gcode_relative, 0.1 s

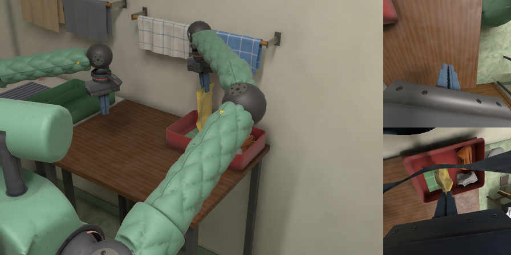R 929 81 239, 1 -16 -99, 0 -99 16, 2. L 659 342 181, 0 -1 -100, -94 34 0, 2. Camera -357 -710 903, 73 48 -48, 56 -83 2

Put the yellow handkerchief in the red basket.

T1 G91 G1 X0.2 Y4.9 Z-4.9 A-0.7 B0.0 C0.0 S3.1
T2 G91 G1 X0.0 Y0.1 Z0.0 A0.0 B0.0 C0.0 S6.3
